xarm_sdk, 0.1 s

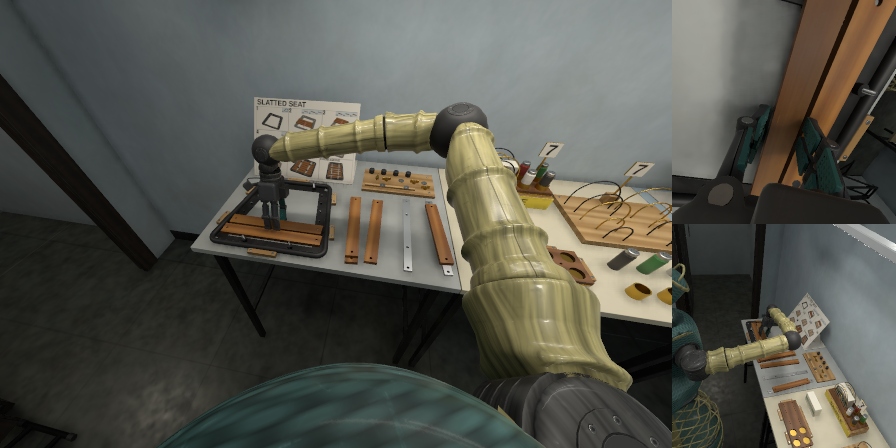R 745 -17 27, -19 10 -98, -86 47 21, 47. Base. Head -18 45. Camera 128 -26 593, 67 -22 -71, -31 -95 0
arm.set_servo_cartesian([745.2, -16.5, 26.7, 167.8, 0.0, -118.7])
arm.set_gripper_position(359)
base.move(0.0, 0.0, 0.0)
head.move(-18.1, 45.0)

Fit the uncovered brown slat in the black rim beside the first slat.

arm.set_servo_cartesian([745.2, -16.5, 26.8, 167.8, 0.0, -118.7])
arm.set_gripper_position(405)
head.move(-18.0, 45.0)
